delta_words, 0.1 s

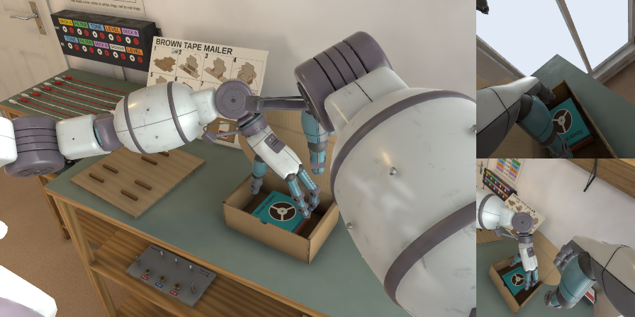R 112 383 549, 4 98 21, 20 -22 95, 65, tips 21 15 153, 29 101 155, 6 101 154. L 57 620 683, 3 100 4, -82 1 58, 118, tips 21 11 153, 30 -128 154, 6 -127 155. Base. Camera 710, -4 59 81, 100 6 0

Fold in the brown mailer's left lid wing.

R right 0 tipaway 0 close 1t500500500i500500500m500500500 L left 15 up 34 near 6 tipaway 1 ccw 2 tipright 1 close 1t500500500i500500500m500500500 B500500500
